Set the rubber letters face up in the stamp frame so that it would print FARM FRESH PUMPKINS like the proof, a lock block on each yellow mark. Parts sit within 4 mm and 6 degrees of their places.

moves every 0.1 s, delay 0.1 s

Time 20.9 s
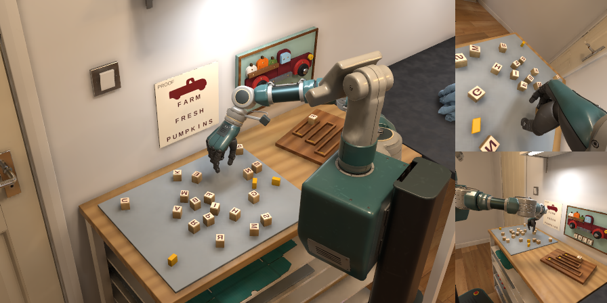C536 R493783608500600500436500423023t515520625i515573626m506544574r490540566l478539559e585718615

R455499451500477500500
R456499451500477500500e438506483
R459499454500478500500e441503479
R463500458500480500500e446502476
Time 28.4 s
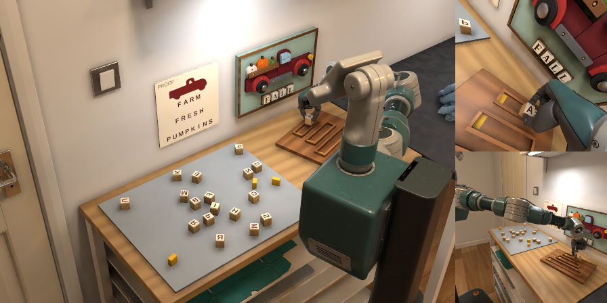C536 R574790692508600496422509562012t515528624i515564626m507545563r490542556l478542551e623715609

R500502501499500502500
R500502502500499502500
R499503501
R499504500501500501500
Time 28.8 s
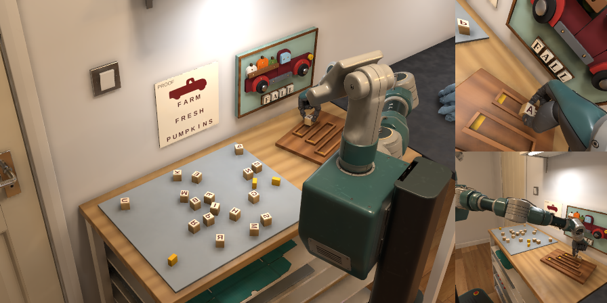C536 R574791693505600495421507561012t515528624i515564626m507545563r490542556l478542551e621716610

R501504498502500503500
R503503497504500505500
R503501497504500505500
R502501497503500503500t500510497i502490497
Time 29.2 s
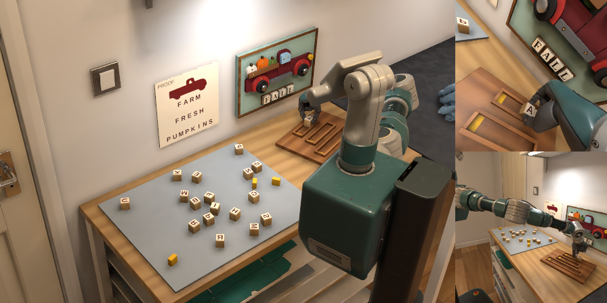C536 R574793693501600498421501561012t516528624i515564626m507545563r490542556l478542551e624717608

Rt500502500i500498500
R500500498t500499500i500501500
R500499499t500499500i500501500
Rt500498500i500502500
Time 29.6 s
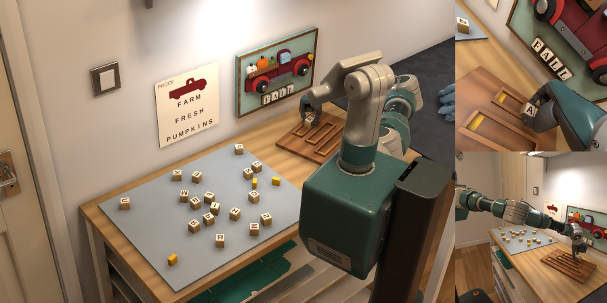C536 R574794693499600500421499561014t515526625i515565626m507545563r490542556l478542551e624717608

Rt500498500i500502500
Rt500494500i500507500m500500502r500499502l500499501
Rm500498506r501497503l501497503
Rt500497500m500498507r500499506l500499504
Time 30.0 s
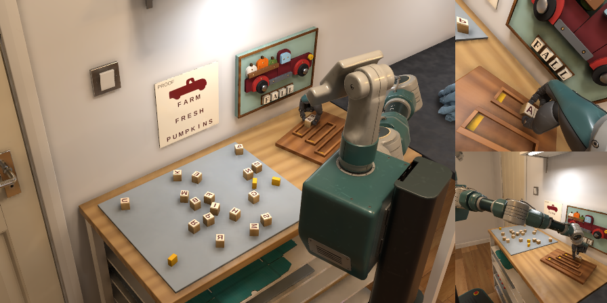C536 R575794693499600500421499561020t515522625i515570626m507545564r490542557l478541551e624717608

Rm500499508r500499504l501498504
Ri500500499r500500503l501499506
R500496498i500500499m499500504r500500502l501499504
R500488498r500500502
